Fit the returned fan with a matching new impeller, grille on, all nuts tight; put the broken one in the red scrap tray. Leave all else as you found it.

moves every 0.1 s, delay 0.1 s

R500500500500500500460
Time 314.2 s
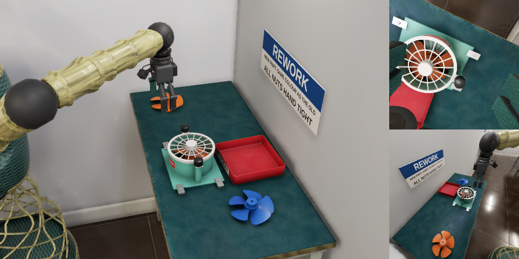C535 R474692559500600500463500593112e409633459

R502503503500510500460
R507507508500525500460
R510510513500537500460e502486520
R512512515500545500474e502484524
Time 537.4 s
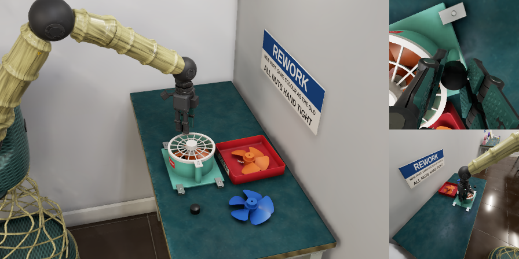C535 R492730578500600500548500588028e407606525

R500499503500557500500
R500499503500556500500
R500499503499557500500e484498550
R500499503499558500500
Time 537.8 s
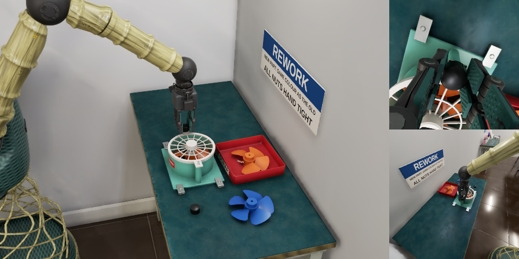C535 R492730577500600501597500523028e400603544

R500499504500556500500
R500499504500550500500
R500499504500540500500e491506533
R499499504500523500500e495503517
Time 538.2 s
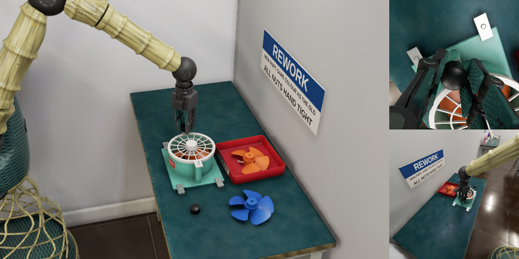C535 R492730577500600500584500446028e394604564

R499499503500509500500
hold
hold
hold
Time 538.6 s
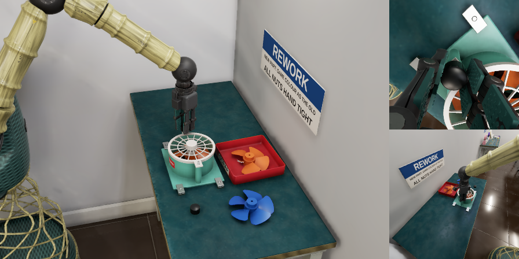C535 R492730577500600500572500430028e393605568

R499499504500501500510
hold
hold
hold
R500500500501497500500
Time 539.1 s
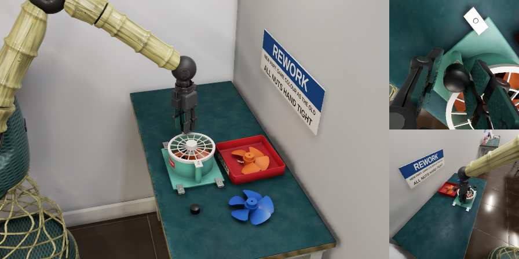C535 R492730578500600500571500430039e393605569

R500500500500486500500
R500500500500473500500
R500499500500459500500
R500499499500449500500e513494455
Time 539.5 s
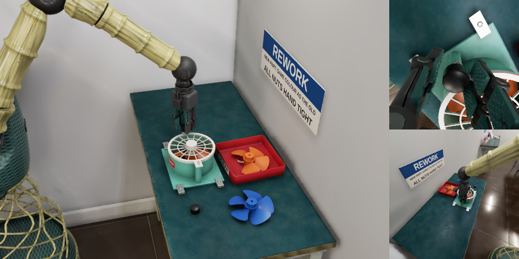C535 R492730578500600500584500446038e394604564

R500499499500445500500
R500500499500444500500
R500500500500444500500e516503452
R500500500500444500500
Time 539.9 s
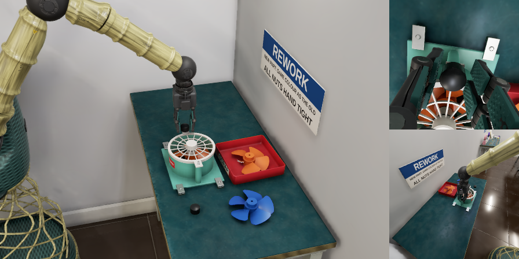C535 R492730578500600500598500522038e400603546

R500500499500444500500
R500500500500445501500e517511455
R500500501500445501500
R500500500500444500500
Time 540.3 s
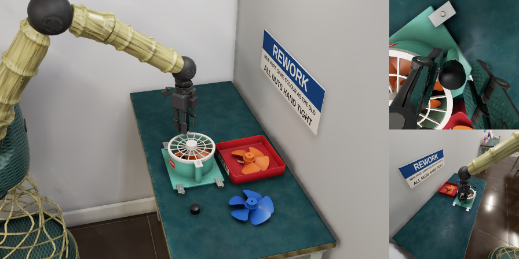C535 R492730578500600500550500587038e407606526

R500500500500444500500e517518458
R499500500500444500500
R500501499500444501500
R500500500500443501500e517524465
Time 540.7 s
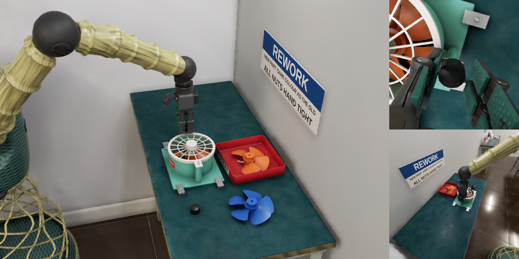C535 R492730578501600500469500595038e414613509

R500500501500444500500
R500500500500445500500
R500500500500444500500e514525473
R499500500500444500500
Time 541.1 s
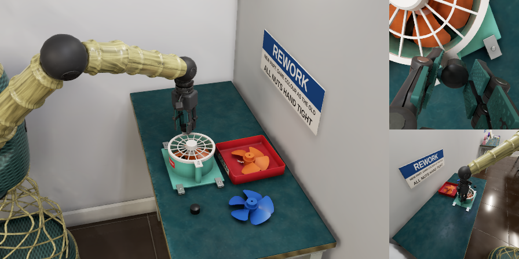C535 R492730578500600500409501541038e420623496

R499501500500444501500
R500500501500444501500e512525480
R500500501500443500500
R500500499500444500500
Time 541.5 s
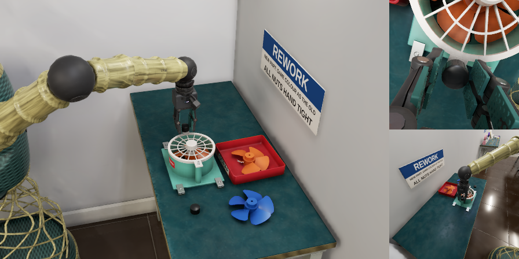C535 R492730578500600500409500459038e426634486

R499500500500445500500e509521485
R499500501500447500500
R500501500500446500500
R500500500500446501500e508519490
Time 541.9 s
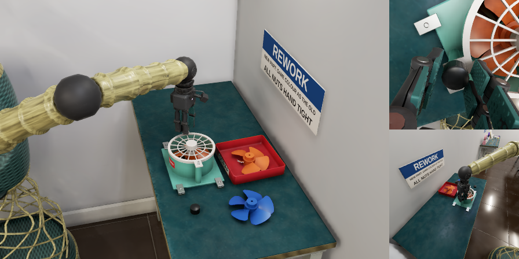C535 R492730578501600500467500406038e429642480

R499499501500454501500
R499500501500462500500
R500500501500477500500
hold
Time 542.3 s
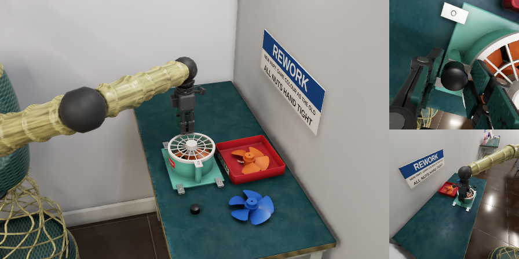C535 R492730578500600500535500406038e432649477

R500500501500499500500
R499499500500500500487
R499499500
hold
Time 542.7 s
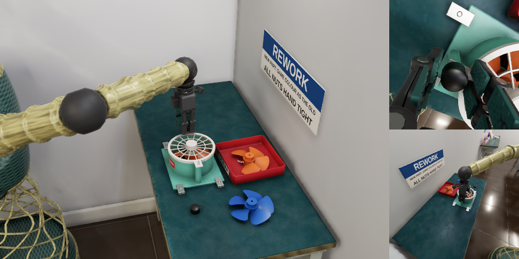C535 R492730578500600500543500409037e432649477

hold
R500500501500501500500
R500500501500511500496e499499500
R500500501500525500500
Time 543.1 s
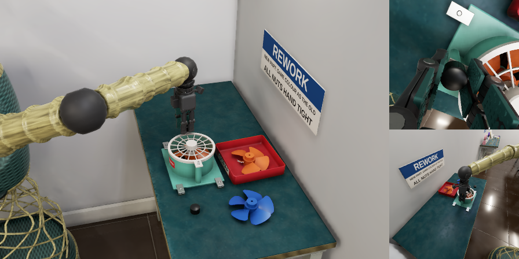C535 R492730578500600500540500409029e432649477

R500500501500538499500
R500500501500548499500e494486506
R500500501500553500500
R500500501500554500500
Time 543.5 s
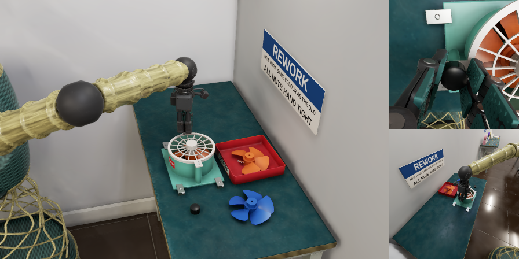C535 R492730578500600500482500402028e430645478

R500500502500555499500e492481511
R500500502500556499500
R500500502500556500500
R500500502500558500500e490478517
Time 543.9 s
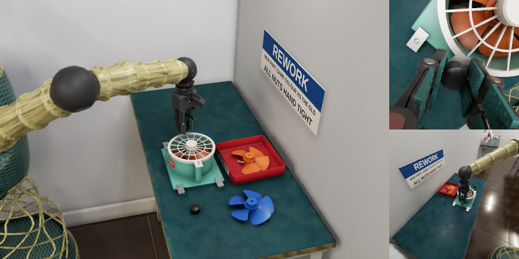C535 R492730578500600500417500445028e427637483

R500500502500558499500
R500500503500556499500
R500500503500556499500e488476523
R500500503500557499500
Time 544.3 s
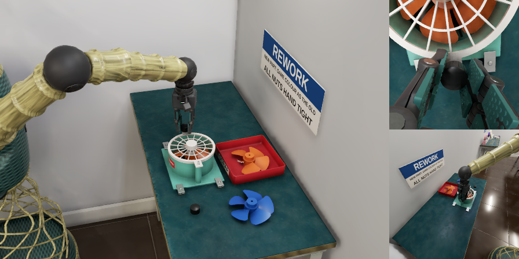C535 R492730578500600500403500525028e422627491

R500499503500557499500
R501499503500557499500e484477531
R501499503500557499500
R501499503500556499500
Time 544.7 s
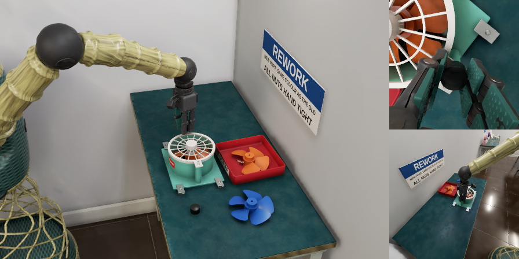C535 R492730578500600500455500589028e417617502

R501499503500556499500
R501499503500557499500e483481541
R501499503500557500500
R501499503500557500500
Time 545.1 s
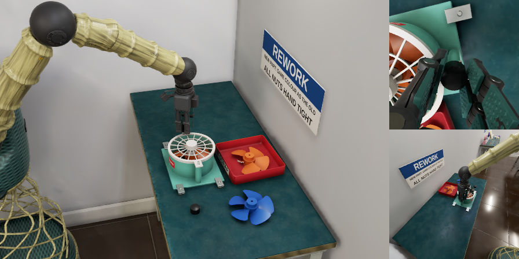C535 R492730578500600500535500594028e410609518

R501499503500557499500e483488546
R500499503499556499500
R500499503499556500500
R500499503499557500500e484497548
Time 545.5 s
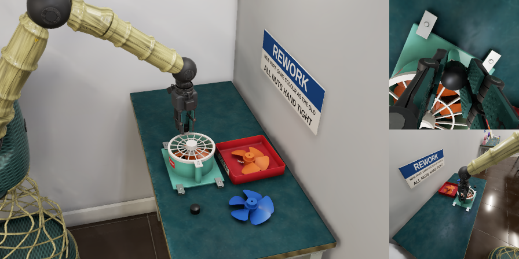C535 R492730578500600501593500536028e403603537

R500499503499557500500
R500499503500557500500
R500499504500550500500
R500499504500541500500e490506535
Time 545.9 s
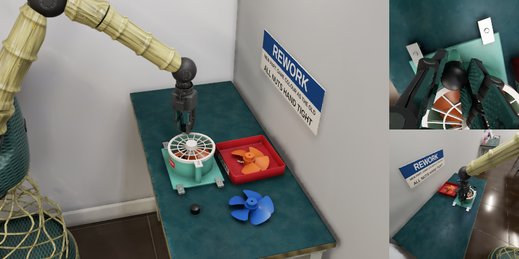C535 R492730577500600501590500456028e396603557

R499499504500527500500e493504522
R499499504500511500500
R499499503500503500500
hold
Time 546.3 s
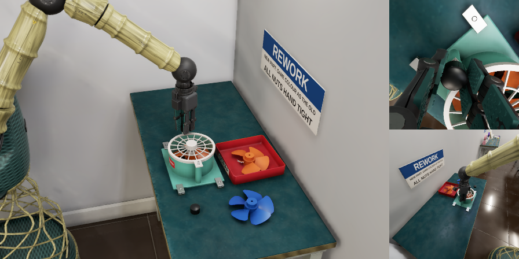C535 R492730577500600500571500430028e394605567

hold
R499499504
R499499504500500500510
hold
hold
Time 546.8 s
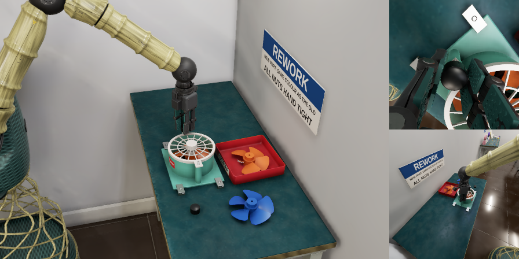C535 R492730578500600500571500429036e393605567

hold
R500500500
R500500500500491500500
R500500500500478500500
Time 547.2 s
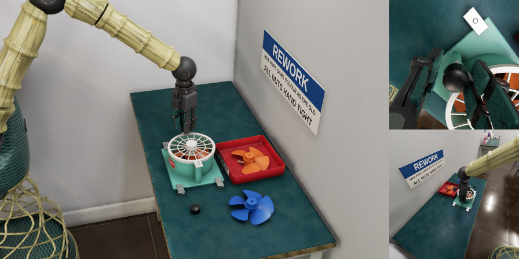C535 R492730578500600500572500430038e393605567

R500500499500464500500
R500499499500453500500e512495458
R500499500500446500500
R500500499500444500500
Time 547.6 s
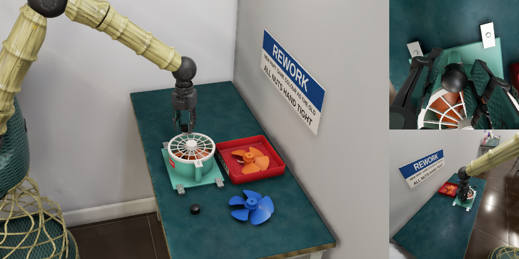C535 R492730578500600500598500482038e397603556

R500500500500444500500e516502453
R500500500500444500500
R500500499500444500500
R500500500500445501500e518511454
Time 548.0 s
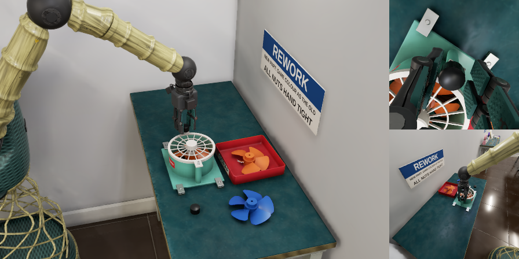C535 R492730578501600500579500561038e403604536

R500500501500444501500
R500500500500444500500
R499500500500444500500e517518458
R499500500500444500500
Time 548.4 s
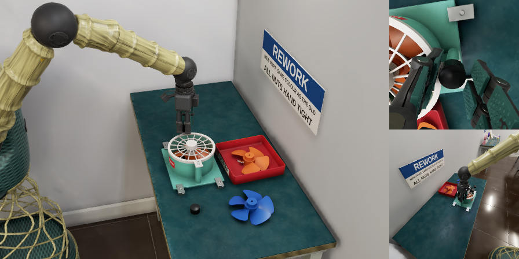C535 R492730578501600500507500600038e410609518

R500501499500445500500
R500500500500444501500e516523466
R500499501500444501500
R500500500500444500500e515525470
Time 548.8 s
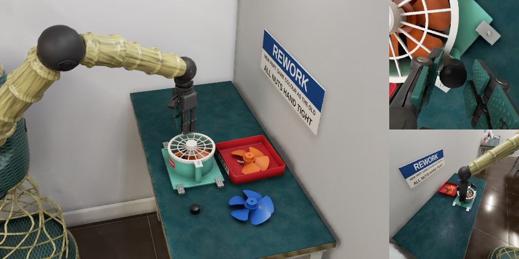C535 R492730578500600500431500572038e417618502

R500501500500444500500
R499500500500444500500
R500500501500444500500e513525477
R500500500500444500500
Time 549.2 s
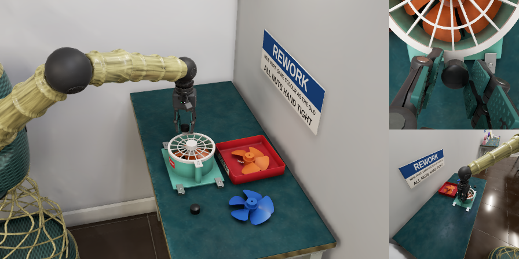C535 R492730578501600500400501498038e423628490

R500501500500443501500
R499500501500443501500e510523484
R499500501500444500500
R500500500500446500500
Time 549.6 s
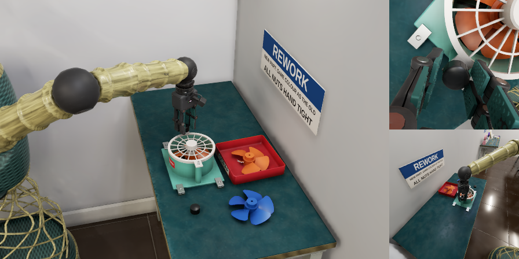C535 R492730578500600500435500424038e428638483

R500500500500447500500e508519489
R499500501500446500500
R499500500500451500500
R499500500500459500500e505514493
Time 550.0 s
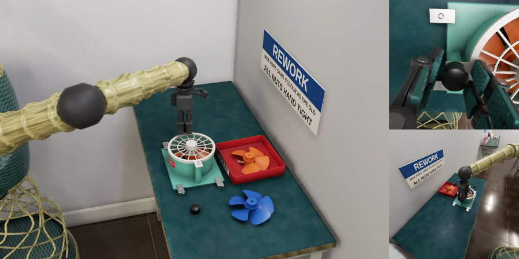C535 R492730578501600500509500400038e431646478

R500499501500471500500
R500500500500486501500
R500500500500496500500
R499500501
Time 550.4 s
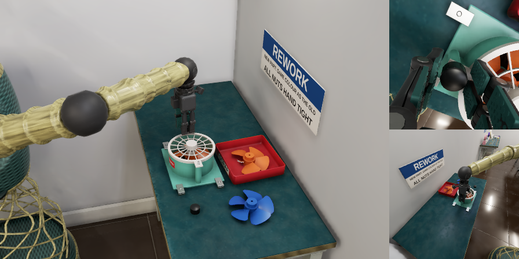C535 R492730578500600500542500409038e433650476

R499499501500500500485
hold
R500500500
hold
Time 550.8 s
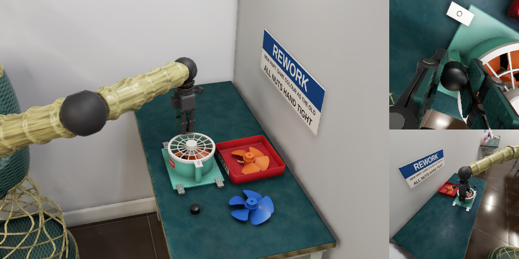C535 R492730578500600500543500410029e433650476

R500500501500507500500
R500500501500519500493
R499500501500533500500e497491504
R499500501500544500500
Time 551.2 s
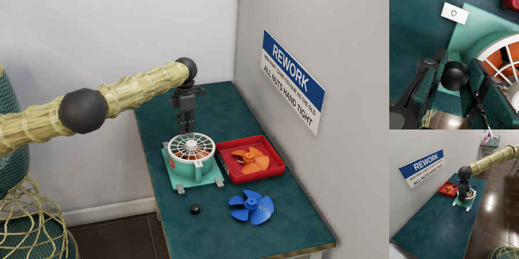C535 R492730578500600500525500403028e432649477

R500500501500551500500
R500500502500554500500e493483510
R500500502500554500500
R500500502500555500500e492481512
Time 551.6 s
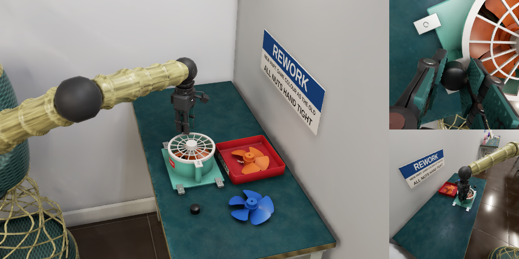C535 R492730578500600500452500412028e430643480

R500500502500556500500
R500500502500556500500e491479516
R500500502500556500500
R500500503500556500500e489477520
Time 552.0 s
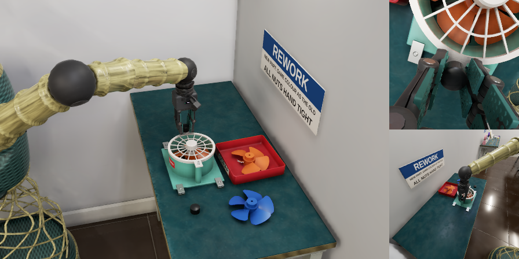C535 R492730578500600501403500476028e426634485

R500500503499557500500
R500500503499557500500e488476525
R501500503500556500500
R501500503500557500500
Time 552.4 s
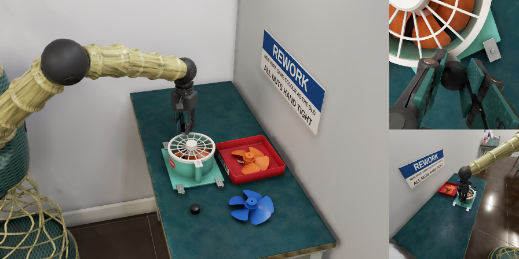C535 R492730578500600500417500556028e421624494

R501499503500556500500e485477533
R501499503500556500500
R501499503500557500500e484480537
R501499503500557499500
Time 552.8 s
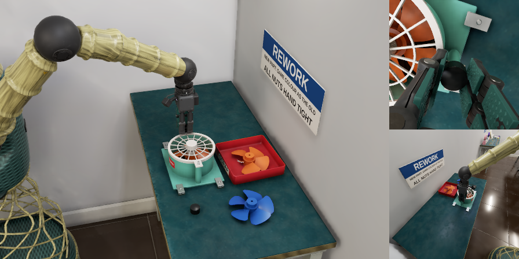C535 R492730578500600500486500599028e414614507

R501499503500556499500e483482541
R501499503500556500500
R501499503500556500500
R501499503499556500500e483490546
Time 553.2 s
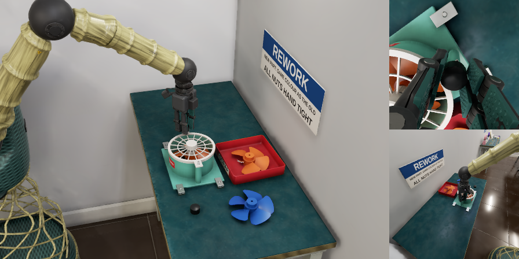C535 R492730578500600501565500576028e407607524

R500499503499557500500
R500499503499557500500
R500499503499556500500e485497549
R500499503499556500500
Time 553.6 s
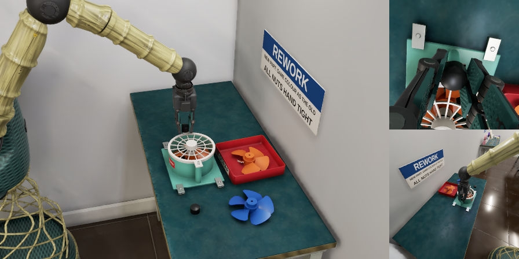C535 R492730577500600501600500503028e400603543

R500499503500553500500
R500499504500545500500
R499499504500532500500e492505528
R499499504500517500500e496503514
